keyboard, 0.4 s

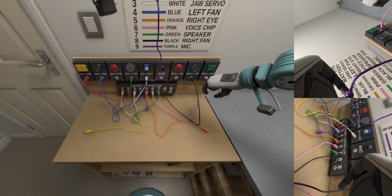R 271 298 313, 24 90 35, -82 0 57, 11, tips 15 28 124, 16 65 125, 6 43 74. L 28 2 376, -8 35 93, -100 1 -9, 0, tips 15 -36 123, 16 -57 124, 6 -36 70. Base. Head 0 46. Camera 494, 0 72 70, 100 0 0

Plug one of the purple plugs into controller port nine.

R> x1
